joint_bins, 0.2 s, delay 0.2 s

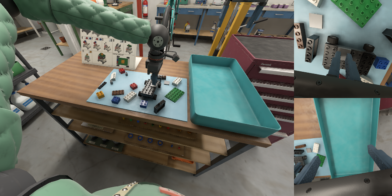R joints 120 52 -96 100 -69 103 -130, 736 -304 297, 0 0 -100, 0 -100 0, 110. L joints 116 32 -110 122 106 -74 -17, 599 19 66, 0 0 -100, -98 20 0, 13. Torso joints 507. Camera 142 7 417, 69 8 -72, 11 -99 0

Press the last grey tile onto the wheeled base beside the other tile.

128 128 128 128 128 128 128 255 125 116 129 111 131 127 129 97 128
